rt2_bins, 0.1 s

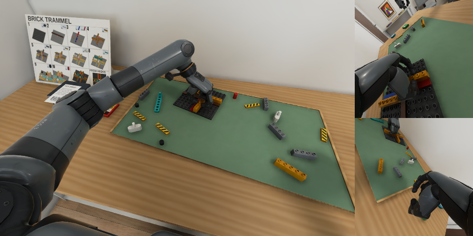R 382 -453 122, 1 0 -100, 90 44 1, 7, tips 17 30 108, 25 63 109, 6 44 75, -13 40 66. L 611 43 28, -2 -2 -100, 9 100 -2, 3, tips 17 -32 107, 25 -59 109, 6 -44 65, -13 -41 59. Base. Camera 127 19 457, 66 16 -73, 24 -97 0

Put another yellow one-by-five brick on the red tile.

0 128 128 128 128 128 128 238 128 128 128 128 128 128 128 128 128 128 128 128 128 128 128 128 128 128 255 127 129 129 128 128 128 128 128 128 128 127 127 128 128 128
